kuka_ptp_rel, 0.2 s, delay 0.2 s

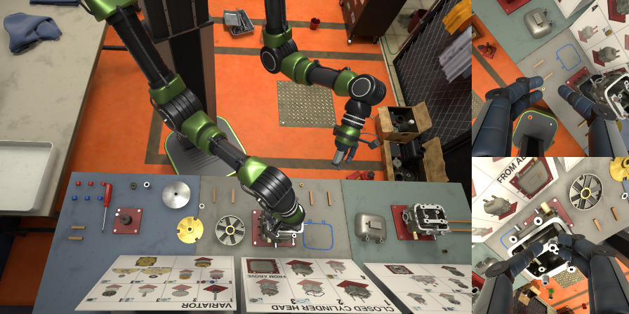R joints -16 30 75 9 -65 166, 685 -29 251, 1 0 -100, -87 -49 0, 21, tips 0 -19 146, 12 19 147, -12 18 146. L joints 9 14 105 42 -89 104, 626 230 312, 37 1 -93, 32 -94 12, 21, tips 0 20 146, 12 -18 146, -12 -18 146. Torso joints 791. Base. Camera 740 -253 1080, -34 23 -91, 48 88 4

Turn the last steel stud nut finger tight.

R: PTP_REL {A1 2.06, A2 3.41, A3 -5.79, A4 13.11, A5 -8.96, A6 -24.52}
R: GRIP(20.6)
L: PTP_REL {A1 0.02, A2 0.06, A3 -0.14, A4 0.02, A5 0.03, A6 -0.04}
